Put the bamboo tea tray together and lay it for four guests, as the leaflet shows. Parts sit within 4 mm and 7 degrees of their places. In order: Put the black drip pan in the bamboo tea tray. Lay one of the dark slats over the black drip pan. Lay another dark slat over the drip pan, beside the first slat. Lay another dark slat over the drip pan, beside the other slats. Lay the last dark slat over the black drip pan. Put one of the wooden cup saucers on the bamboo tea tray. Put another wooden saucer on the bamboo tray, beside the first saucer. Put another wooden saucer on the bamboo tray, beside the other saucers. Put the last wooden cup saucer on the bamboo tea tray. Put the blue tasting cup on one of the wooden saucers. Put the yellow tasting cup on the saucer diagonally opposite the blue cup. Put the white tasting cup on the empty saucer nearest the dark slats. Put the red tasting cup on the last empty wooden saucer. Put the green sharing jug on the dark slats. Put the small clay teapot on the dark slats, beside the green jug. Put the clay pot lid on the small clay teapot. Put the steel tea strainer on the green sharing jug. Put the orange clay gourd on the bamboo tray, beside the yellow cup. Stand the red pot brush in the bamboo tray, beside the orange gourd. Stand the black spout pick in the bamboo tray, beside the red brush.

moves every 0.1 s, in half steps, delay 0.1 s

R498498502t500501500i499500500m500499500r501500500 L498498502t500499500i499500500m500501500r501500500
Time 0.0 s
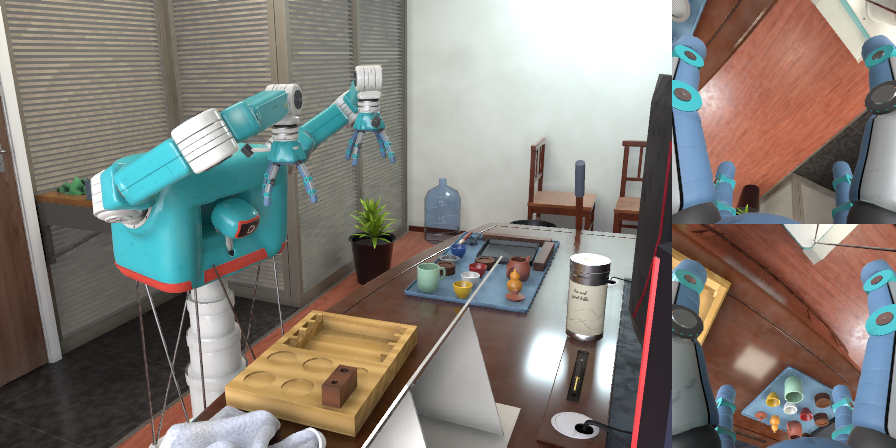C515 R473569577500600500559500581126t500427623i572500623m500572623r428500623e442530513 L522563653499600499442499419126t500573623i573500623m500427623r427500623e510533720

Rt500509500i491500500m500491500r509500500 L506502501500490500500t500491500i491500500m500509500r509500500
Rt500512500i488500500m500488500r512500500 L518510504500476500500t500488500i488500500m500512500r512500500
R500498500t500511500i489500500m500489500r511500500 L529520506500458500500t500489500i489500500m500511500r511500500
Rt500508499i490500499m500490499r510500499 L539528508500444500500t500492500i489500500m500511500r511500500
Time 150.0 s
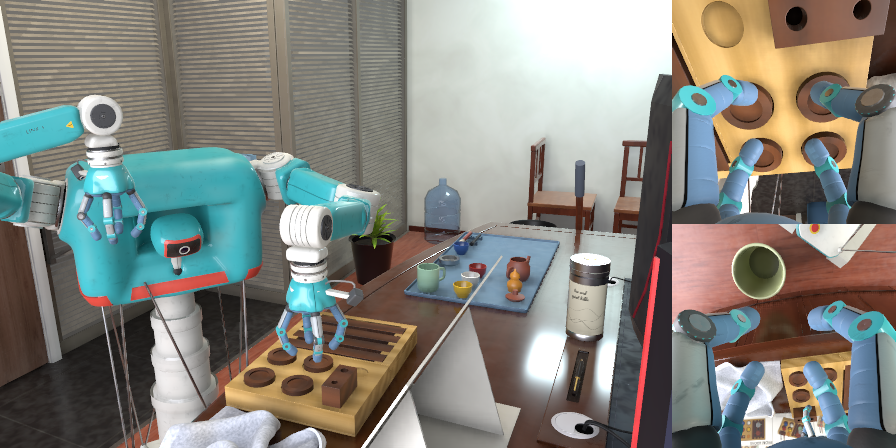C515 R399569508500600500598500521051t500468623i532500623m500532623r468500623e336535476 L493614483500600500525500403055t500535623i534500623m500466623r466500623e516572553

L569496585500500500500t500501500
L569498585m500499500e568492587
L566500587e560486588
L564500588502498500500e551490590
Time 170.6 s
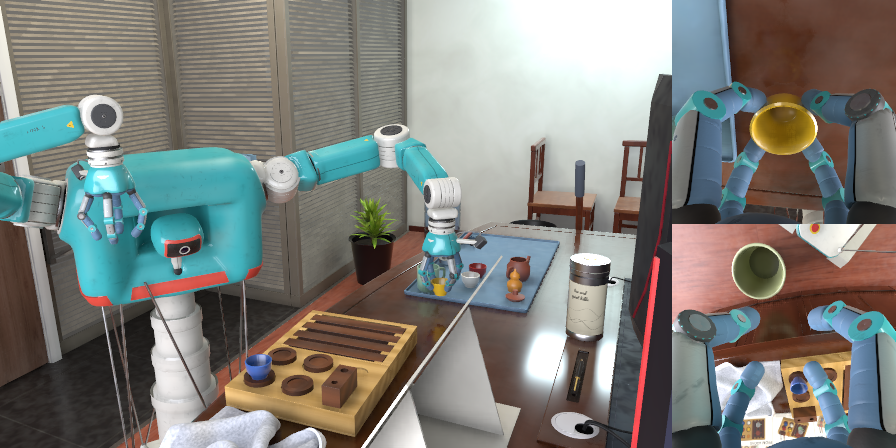C515 R399569508500600500598500521051t500468623i532500623m500532623r468500623e336534476 L554622563500600500540500408040t500526622i526500622m500473622r474500622e539555631

L430486423e517538434
L430486423
L430484423500502500500
L430486423
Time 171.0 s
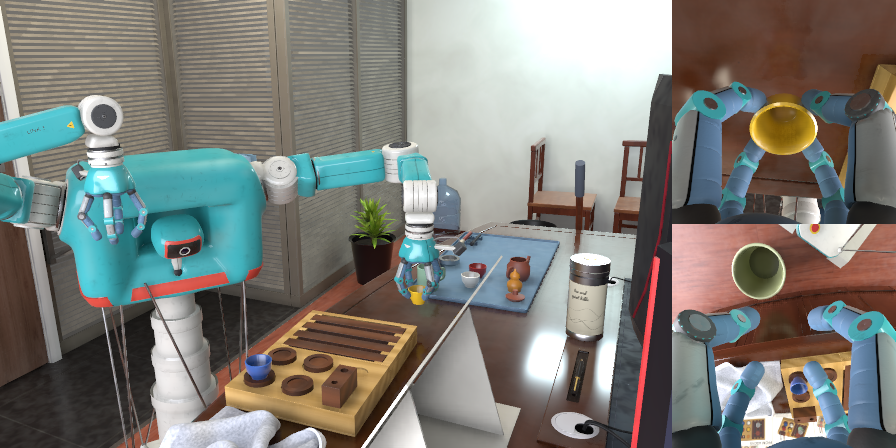C515 R399569508500600500598500521051t500468623i532500623m500532623r468500623e336535476 L539619546500600500539500408040t500526622i526500622m500473622r474500622e542564616

L430488423
L432490423
L432492423500502500500
L429494425
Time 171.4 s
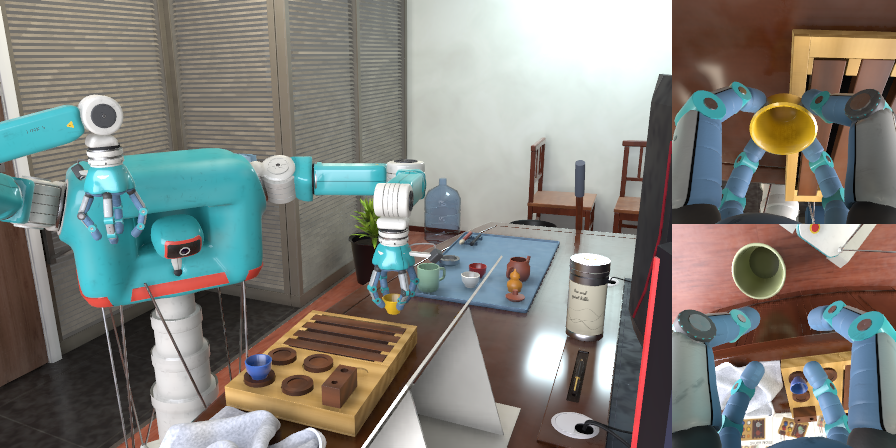C515 R399569508500600500598500521051t500468623i532500623m500532623r468500623e336535476 L526618531500600500539501408040t500526622i526500622m500473622r474500622e541569601

L429494425
L431492425498502498500
L431492425
L430492423
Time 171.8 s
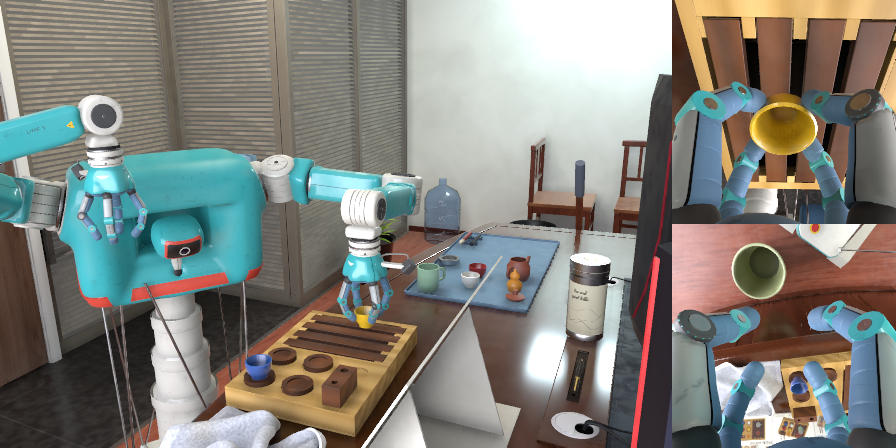C515 R399569508500600500598500521051t500468623i532500623m500532623r468500623e336535476 L511617514500600500537500407040t500526622i526500622m500473622r474500622e536573581

L429494425500502500500
L433496427
L442498435
L451498447
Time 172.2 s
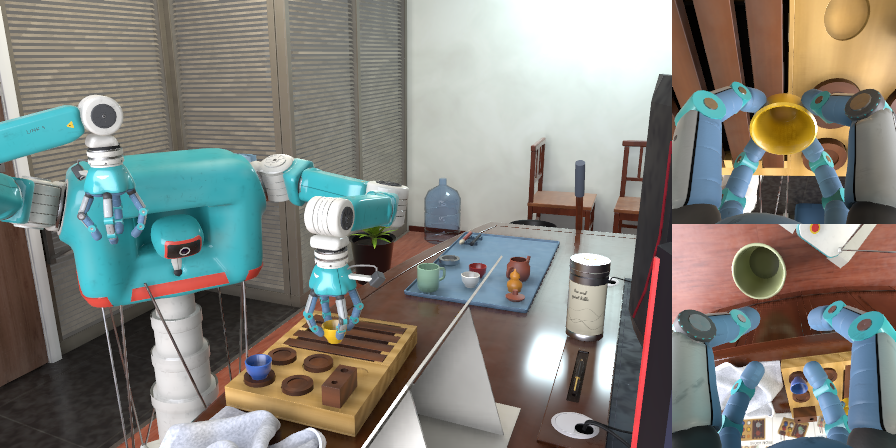C515 R399569507500600500598500521051t500468623i532500623m500532623r468500623e336535476 L494616495500600501536501407040t500526622i526500622m500473622r474500622e522573558

L471504470
L490508490
L498506500
hold
